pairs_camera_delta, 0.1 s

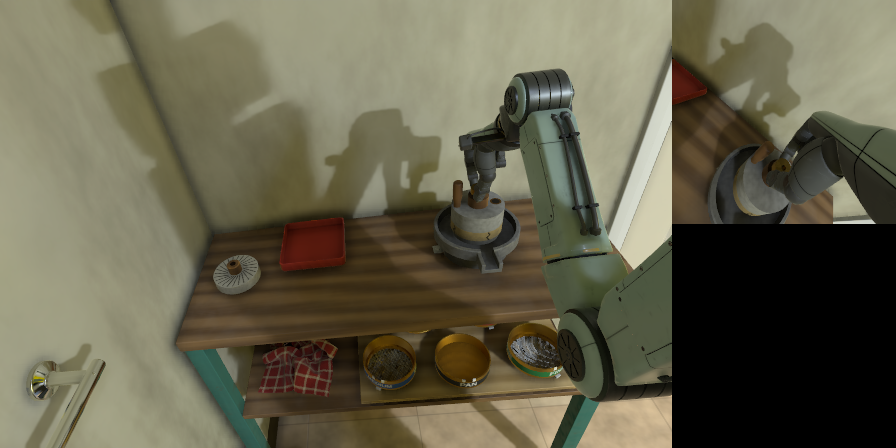R 286 -72 812, 15 77 62, -10 -61 79, 9, tips 28 38 148, 20 78 150, 8 54 75, -13 52 67. Base. Camera 647, -14 -77 -62

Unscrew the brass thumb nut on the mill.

position x=-1 y=-1 z=+0 rotation rx=-0.1 ry=-1.0 rz=-0.2 grip=-9 thumb thumb_x=-5 thumb_y=+46 thumb_z=-24 index index_x=+10 index_y=-50 index_z=-28 middle middle_x=+0 middle_y=+0 middle_z=+0 ring ring_x=+0 ring_y=+0 ring_z=+0 | base forward=+0 left=+0 turn_left=+0.0
